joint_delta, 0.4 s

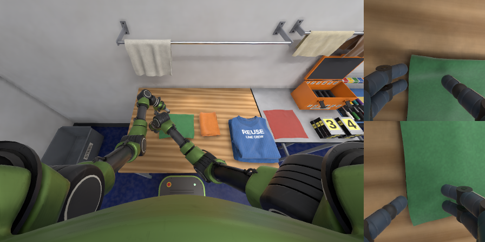R joints -43 18 79 18 -69 126, 486 151 861, 18 -15 -97, -1 -99 15, 44, tips 0 -31 146, 12 30 147, -12 30 146. L joints 2 27 62 46 -91 88, 628 150 861, 0 -10 -100, 0 -100 10, 44, tips 0 31 145, 12 -30 147, -12 -30 147. Torso joints 693. Base. Head 0 60. Camera 101 1 1681, 50 0 -87, 0 -100 0

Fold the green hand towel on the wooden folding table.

R500500465505533487501t500500500i500500500m500500500 L499505458500527474499t500500500i500501500m500500500 B500500500
